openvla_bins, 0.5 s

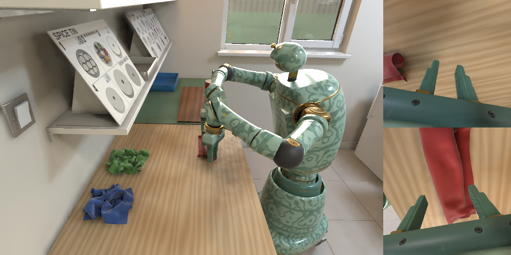R 97 26 1212, -2 88 47, -100 -2 0, 71. L 83 119 985, -2 88 47, -51 40 -76, 29. Base. Camera 676, 2 -88 -47

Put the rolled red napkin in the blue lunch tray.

130 159 142 127 128 128 156 128 128 128 128 128 128 67 128 128 128
